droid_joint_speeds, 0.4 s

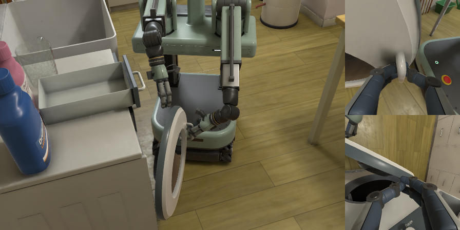R joints -8 98 8 10 -64 -24, 598 -52 745, 53 24 -81, 70 43 58, 0, tips 0 -2 143, 12 3 145, -12 3 145. L joints 4 57 84 47 -80 -36, 429 18 444, -17 -73 -66, -97 23 -1, 0, tips 0 6 143, 12 4 141, -12 -12 146. Torso joints 372. Camera 1557 167 1596, -72 -15 -68, -15 99 -5

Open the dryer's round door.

[0.05, -0.23, 0.000, 0.31, 0.37, -0.26, 1.00, 0.000, -0.047, 0.030, 0.000, 0.038, 0.021, 0.000, 0.038, 0.021, 0.39, 0.13, 0.113, -0.30, -0.42, -0.29, 1.00, 0.000, 0.000, 0.000, 0.000, 0.000, 0.000, 0.000, 0.000, 0.000, 0.000]
